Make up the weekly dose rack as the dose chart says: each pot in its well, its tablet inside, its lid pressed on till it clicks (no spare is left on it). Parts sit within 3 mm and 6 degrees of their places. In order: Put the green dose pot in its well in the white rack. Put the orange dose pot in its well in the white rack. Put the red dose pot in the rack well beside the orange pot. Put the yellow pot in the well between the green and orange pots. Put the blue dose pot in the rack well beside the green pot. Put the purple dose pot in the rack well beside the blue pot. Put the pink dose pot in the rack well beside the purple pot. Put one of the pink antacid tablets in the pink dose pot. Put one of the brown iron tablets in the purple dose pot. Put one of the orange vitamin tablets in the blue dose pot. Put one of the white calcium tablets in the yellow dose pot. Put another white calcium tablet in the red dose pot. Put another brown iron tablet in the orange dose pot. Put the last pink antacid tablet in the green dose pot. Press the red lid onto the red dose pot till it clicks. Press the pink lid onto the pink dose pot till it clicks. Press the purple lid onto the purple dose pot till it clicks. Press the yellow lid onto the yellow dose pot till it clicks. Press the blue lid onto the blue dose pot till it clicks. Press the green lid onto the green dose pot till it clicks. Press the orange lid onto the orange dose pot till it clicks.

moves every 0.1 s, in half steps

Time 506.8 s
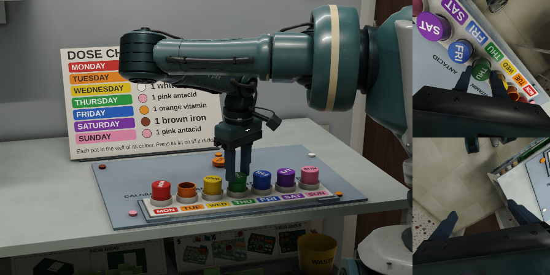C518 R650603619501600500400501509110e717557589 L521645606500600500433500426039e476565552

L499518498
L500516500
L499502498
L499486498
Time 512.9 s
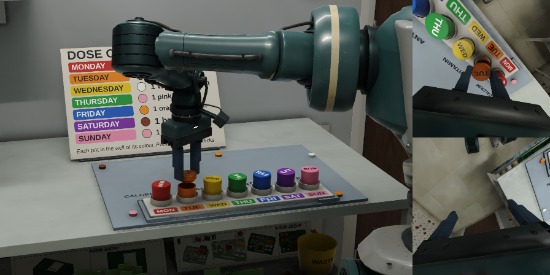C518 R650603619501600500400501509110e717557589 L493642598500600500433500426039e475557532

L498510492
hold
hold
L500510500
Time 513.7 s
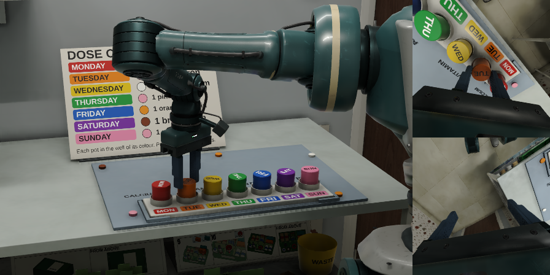C518 R650603618501600501400501509110e717557589 L493646597500600501433500426039e475557533

L500516500
L500502500
L500488500
L500486500
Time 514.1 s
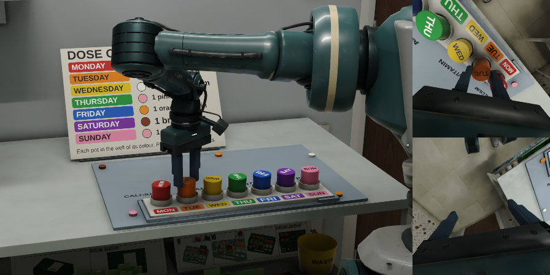C518 R650603619501600500400501509110e717557589 L492644598500600500433500426039e475557532

hold
hold
hold
L500508500
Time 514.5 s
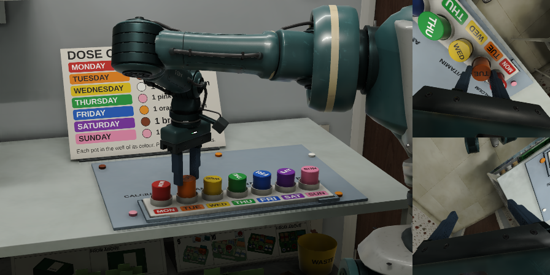C518 R650603619501600500400501509110e717557589 L492644598500600500433500426039e475557532

L500514500500500500511
L500512500
hold
hold
hold
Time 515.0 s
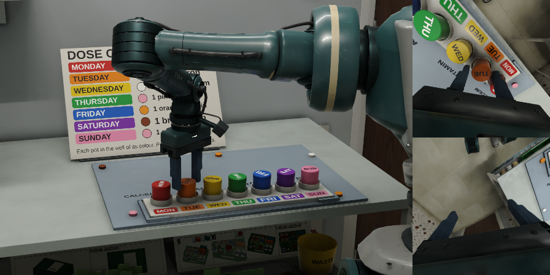C518 R650603619501600500400501509110e717557589 L493646598500600500433500426050e475557533

hold
L500470500
L502440496
L514418485e507492461
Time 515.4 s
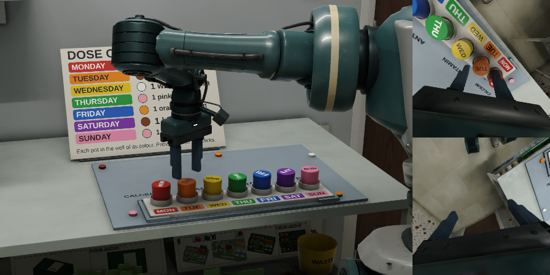C518 R650603619501600500400501509110e717557589 L493637597500600500433500426050e476556530

L527410472500500500540e509494448
L537414461500500500540
L541424459498500501540
L533446466498500501540
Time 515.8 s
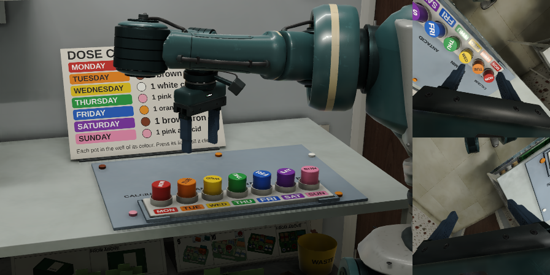C518 R650603619501600500400501509110e717557589 L501620589499600500433500426074e478554519

L523470477500500500540
L512488488499500498532
hold
hold
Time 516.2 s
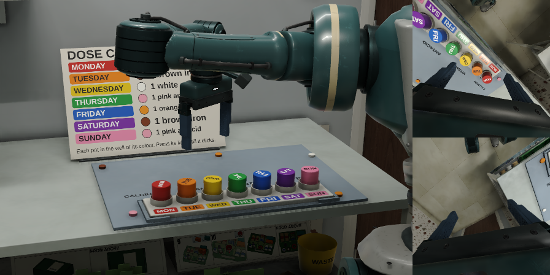C518 R650603619501600500400501509110e717557589 L503617587500600500433500426109e479554517

hold
L502500499
hold
L500500500
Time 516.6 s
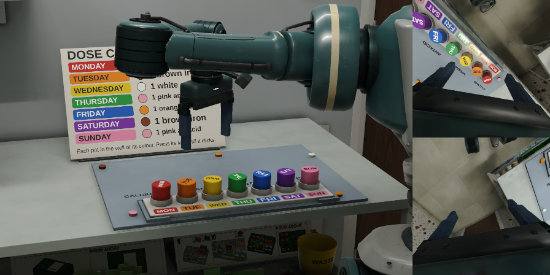C518 R650603619501600500400501509110e717557589 L503617587500600500433500426110e479554517

hold
hold
hold
hold
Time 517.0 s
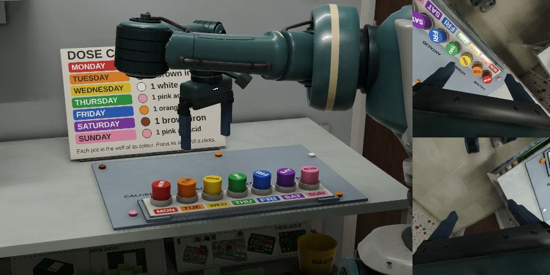C518 R650603619501600500400501509110e717557589 L503617587500600500433500426110e479554517

done
